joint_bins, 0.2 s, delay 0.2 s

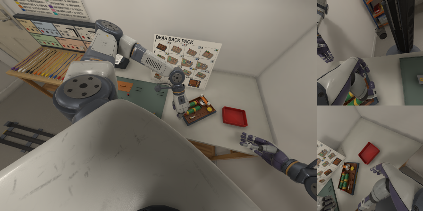R joints 46 69 -69 120 -98 35 -92, 443 -135 146, -18 89 -41, 79 -11 -60, 96, tips 15 -12 123, 21 106 124, 4 106 125, -13 107 122, -28 104 102. L joints 79 61 -108 119 103 -50 -67, 354 177 71, 3 5 -100, 38 92 6, 17, tips 17 -24 106, 17 -70 108, 6 -44 74, -10 -40 66, -21 -39 59. Torso joints 756. Base. Head 47 60. Camera 95 49 630, 33 36 -87, 74 -68 0

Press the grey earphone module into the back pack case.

128 128 128 128 128 128 128 255 128 128 128 128 128 128 128 128 128 128 128 128 128 128 128 122 139 127 126 135 104 84 46 128 128 128 128 128 128 128 128 128 128 128 128 128 128 128 128 128 128 128 128 128
